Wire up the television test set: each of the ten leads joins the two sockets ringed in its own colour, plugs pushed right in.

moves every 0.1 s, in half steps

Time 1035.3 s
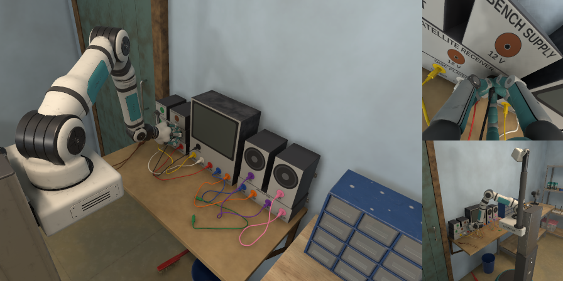C533 R471680540562542566561528425008t500493644i509499645m506510641r490514643l488495641e428557468

R518502513t501520485m488480482
Rt500521484i470508474m488482484l521508484
hold
hold
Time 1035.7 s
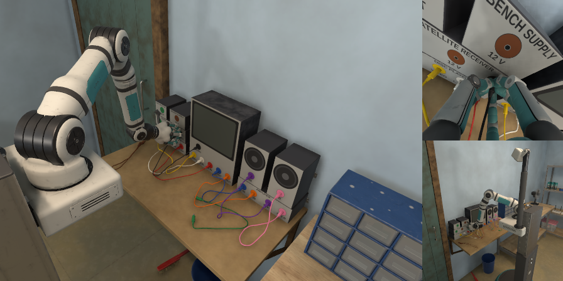C533 R471680540562542566561528425008t500493644i509499644m506510641r490514643l488495641e428557468

R514502506
R511502503t500516489i476506482m491486488r512483487l516506489
R510502502t500506497i491502495m497495497r505494497l506502497
R508502500t500499500i500500499m500501500r500500501l500501500
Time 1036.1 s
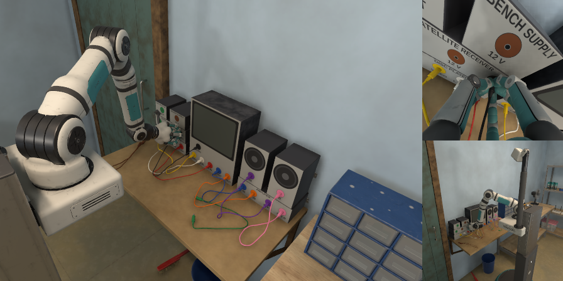C533 R471680540562542566561528425010t500492645i510499645m506510641r489515643l487495641e428557468

R507502499i501500500r500501500l499500500
R506500497t500500499m500501500r500500499
R503500497t500500499i500500499m500501500r500500499
R501500496t500498499i502500499m502502500r498502499l498500499
